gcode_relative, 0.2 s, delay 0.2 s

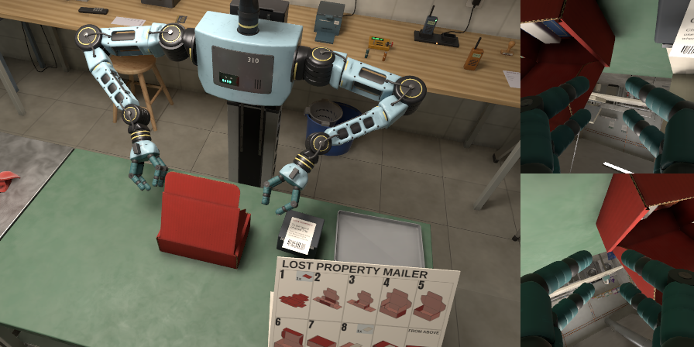R 458 -193 952, 71 45 -54, -28 89 37, 26, tips 18 -21 131, 19 21 131, -19 21 131, -19 -21 131. L 463 188 981, 72 -41 -56, 37 91 -19, 32, tips 19 24 131, 19 -24 131, -19 -24 131, -19 24 131. Base. Camera 1163 267 1882, -66 -12 -74, -23 97 5

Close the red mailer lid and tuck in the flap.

T1 G91 G1 X11.1 Y5.2 Z-6.1 A3.6 B10.1 C3.1 S20.8
T1 M100 (thumb) -0.3 3.3 -0.7
T1 M100 (index) 0.0 -4.1 -1.0
T1 M100 (middle) 0.0 -4.1 -1.0
T1 M100 (ring) 0.0 4.1 -1.0
T2 G91 G1 X0.6 Y-4.9 Z24.8 A9.6 B3.9 C-7.0 S42.1
T2 M100 (thumb) 0.0 2.3 0.0
T2 M100 (index) 0.0 -1.0 0.0
T2 M100 (middle) 0.0 -2.1 0.0
T2 M100 (ring) 0.0 1.0 0.0
